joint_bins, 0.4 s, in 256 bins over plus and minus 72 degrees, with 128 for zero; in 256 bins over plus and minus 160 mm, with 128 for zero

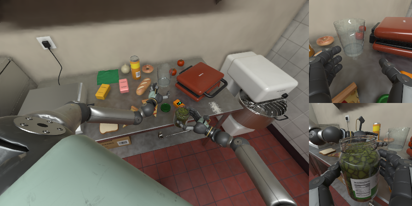R joints 33 17 -52 60 -39 35 106, 562 105 887, 15 99 -3, 99 -15 0, 76, tips 0 -48 145, 23 45 147, 0 46 146, -23 46 146. L joints 32 45 -77 84 43 -31 142, 696 315 877, 97 12 -23, 9 -99 -12, 83, tips 0 51 145, 23 -50 146, 0 -50 147, -23 -50 147. Torso joints 803. Camera 123 40 1523, 54 31 -78, 50 -87 0

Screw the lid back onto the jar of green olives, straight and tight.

128 128 128 128 128 128 128 125 128 128 128 128 128 128 128 128 128 128 128 128 139 146 133 147 68 125 139 170 128 128 128 128 128 128 128 128 128 128 128 128 128
